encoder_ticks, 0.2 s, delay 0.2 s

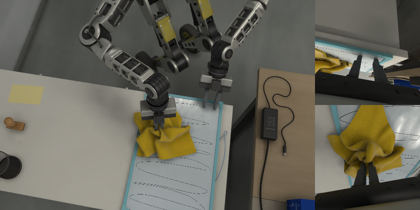R joints 39 66 -30 92 -120 89 -138, 476 -467 69, 25 -14 -96, 48 88 0, 8. L joints 82 -19 -110 55 -121 36 -129, 511 -258 21, 48 -51 -71, 72 69 0, 30. Torso joints 283. Camera 708 -628 1017, -29 20 -94, 58 82 -1
2495,2799,1702,3100,687,3065,481,8,2978,1827,795,2671,668,2457,580,30,283

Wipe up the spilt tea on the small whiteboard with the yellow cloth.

2571,2886,1752,3113,782,3183,458,7,2970,1821,792,2656,680,2457,565,30,283
